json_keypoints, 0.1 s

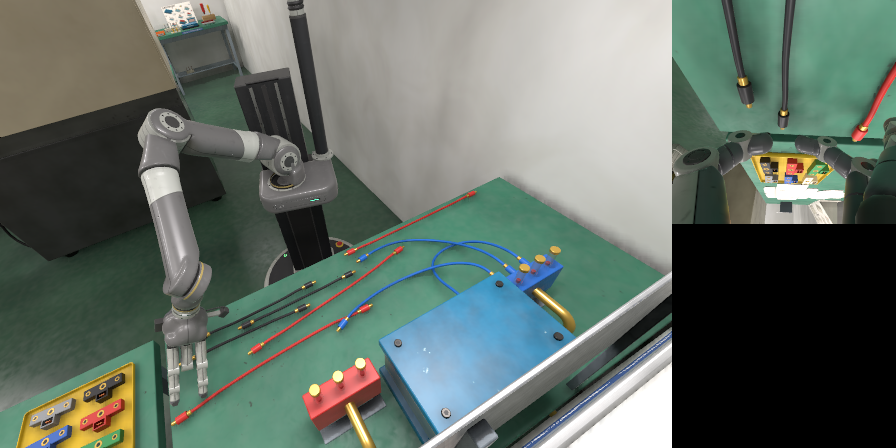R 633 -326 52, 14 -43 -89, 95 30 0, 26, tips 0 -26 158, 30 124 157, 0 23 160, -30 122 159. Base. Camera 1047 119 811, -72 3 -70, 16 98 -12
{"arm": {"points": [616.9, -274.3, 159.0, 611.2, -333.0, 52.0, 655.3, -319.2, 52.0], "thumb": [0.0, -26.0, 158.1], "index": [30.3, 124.3, 156.9], "middle": [0.0, 23.5, 160.0], "ring": [-30.3, 122.2, 159.3]}, "base": [0.0, 0.0, 0.000]}

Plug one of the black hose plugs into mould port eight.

{"arm": {"points": [614.0, -274.6, 149.9, 610.8, -333.5, 42.9, 654.4, -317.7, 42.9], "thumb": [0.0, -26.0, 158.2], "index": [30.3, 124.3, 156.8], "middle": [0.0, 24.0, 159.9], "ring": [-30.3, 125.5, 156.0]}}
